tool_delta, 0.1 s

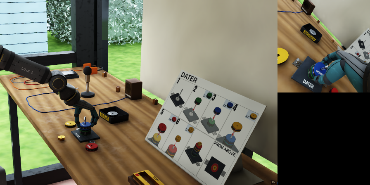R -181 610 1369, 0 100 0, 93 0 37, 36, tips 13 13 105, 20 62 106, 6 62 105. Base. Camera 1459, 1 33 94, 100 -4 0

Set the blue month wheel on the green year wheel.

R500500504500500500485t500511498i500495499m499495499 B500500500
